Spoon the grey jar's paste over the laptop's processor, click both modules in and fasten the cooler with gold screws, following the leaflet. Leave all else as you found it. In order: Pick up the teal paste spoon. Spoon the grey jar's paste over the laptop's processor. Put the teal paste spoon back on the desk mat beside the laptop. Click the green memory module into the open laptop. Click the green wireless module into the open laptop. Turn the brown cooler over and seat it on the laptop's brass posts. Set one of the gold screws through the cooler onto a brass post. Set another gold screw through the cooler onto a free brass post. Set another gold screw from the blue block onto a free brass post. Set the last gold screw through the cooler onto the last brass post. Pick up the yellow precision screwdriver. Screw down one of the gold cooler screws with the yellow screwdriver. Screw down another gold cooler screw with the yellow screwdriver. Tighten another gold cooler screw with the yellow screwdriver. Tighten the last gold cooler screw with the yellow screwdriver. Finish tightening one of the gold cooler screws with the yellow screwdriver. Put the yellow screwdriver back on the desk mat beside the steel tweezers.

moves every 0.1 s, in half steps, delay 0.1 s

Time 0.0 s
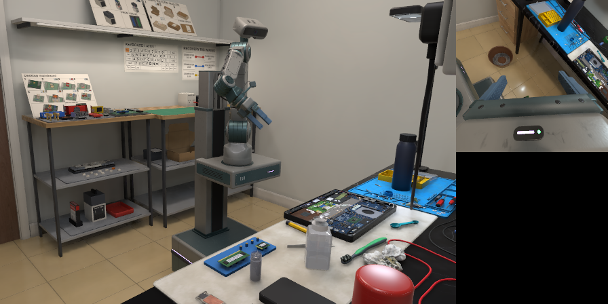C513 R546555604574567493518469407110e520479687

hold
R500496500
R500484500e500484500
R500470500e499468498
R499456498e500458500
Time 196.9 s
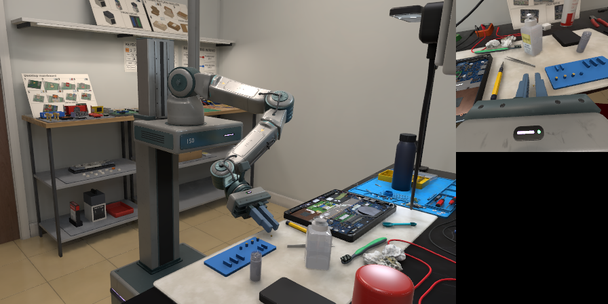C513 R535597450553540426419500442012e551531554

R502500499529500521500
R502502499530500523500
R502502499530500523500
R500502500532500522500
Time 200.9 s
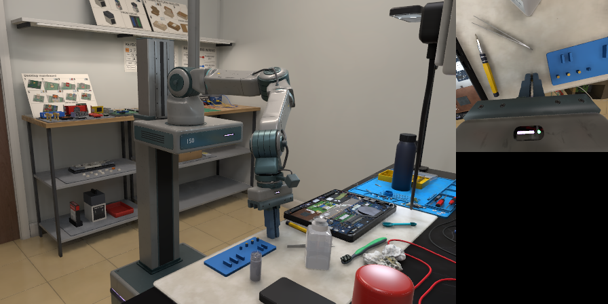C513 R534602450509599487419500442004e544511538

R500484500489500491500
R502492499480500485500
R502494496473500482500
R502492496471500479500e513484523
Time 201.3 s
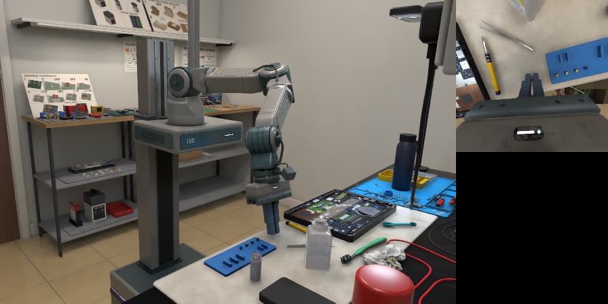C513 R535600450513597482419500442004e545507540

R501494497470500477500
R499494498467500477500
R500494500467500477500
R500494500467502477500
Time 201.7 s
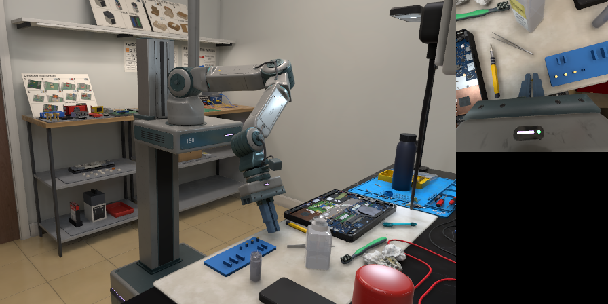C513 R535598449529587459419500442004e548504544

R499496498468502478500e512542518
R499496498468500478500
R498498501467500477500
R498498501467500477500
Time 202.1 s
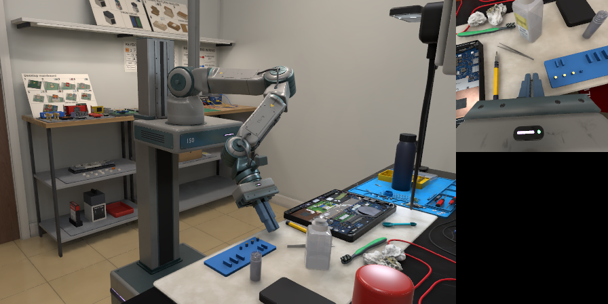C513 R535597449542569441419500442004e550511548

R498498501467500477500
R498498501469500475500
R497500502473500478500
R497500502476500483500
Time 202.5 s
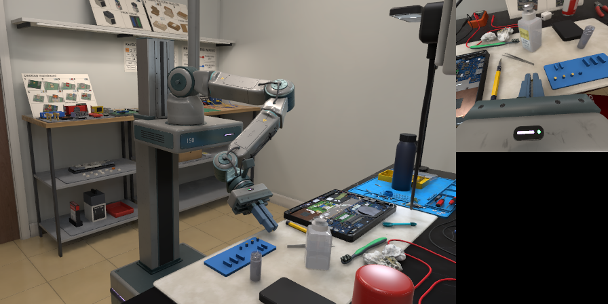C513 R534597450552546428419500442004e551522550

R498508501486500490500
R498516501
R498516501499500498500
R500510500
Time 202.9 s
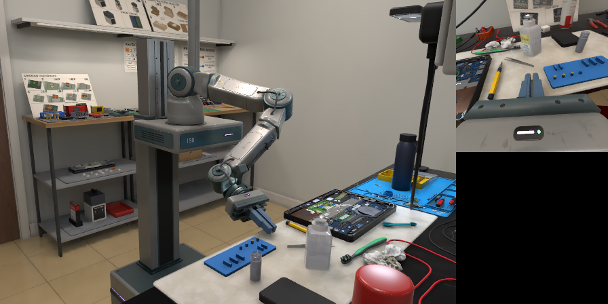C513 R534598450555534423419500442004e550529550

hold
hold
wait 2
R500502500
hold
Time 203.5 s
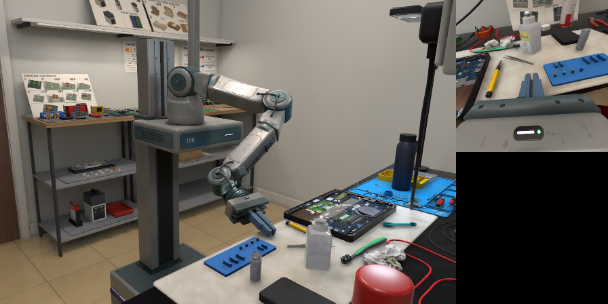C513 R534600450555533423419500442004e549530550

hold
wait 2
R500502500e502504503
hold
hold
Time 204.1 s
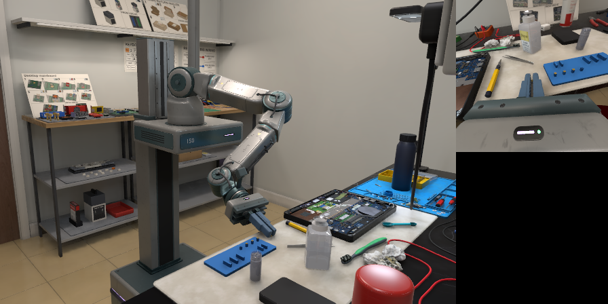C513 R534600450555533423419500442004e549531550

hold
R500500500
hold
hold
hold
R500502500
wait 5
R500500500
hold
hold
R500500500500500500508
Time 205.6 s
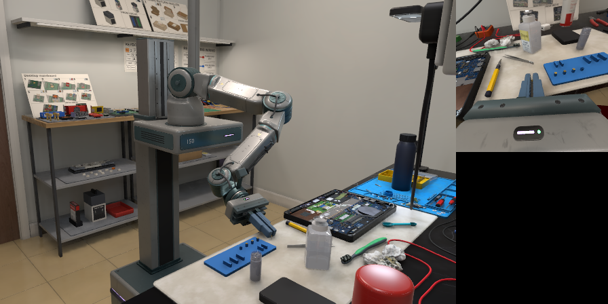C513 R534600450555533423419500442004e549531550

hold
hold
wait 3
R500488500
R500478500500502500500
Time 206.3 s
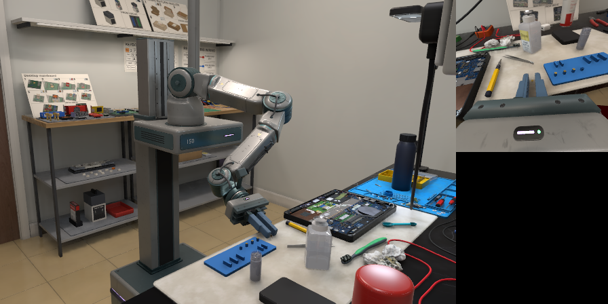C513 R534600450555533423419500442012e549531550

R500478500503506501500
R502484499507512503500
R499488498511522505500
R499488498513530508500
